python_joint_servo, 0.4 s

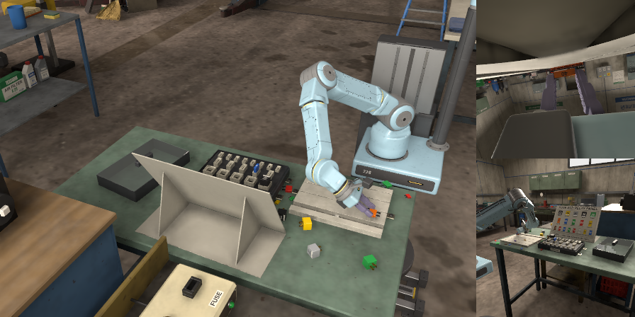R joints 48 58 51 101 2 57 51, 566 12 37, -1 82 -57, -100 -1 1, 28. Torso joints 489. Base. Camera 1688 81 941, -76 -34 -56, -41 91 -1
arm.servo_j([0.841, 1.004, 0.882, 1.760, 0.040, 0.993, 0.899])
arm.gripper.move(0.028)
torso.move(0.489)
base.move(0.000, 0.000, 0.000)

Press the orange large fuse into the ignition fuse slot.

arm.servo_j([0.787, 0.837, 0.786, 1.760, -0.044, 1.022, 0.984])
arm.gripper.move(0.000)
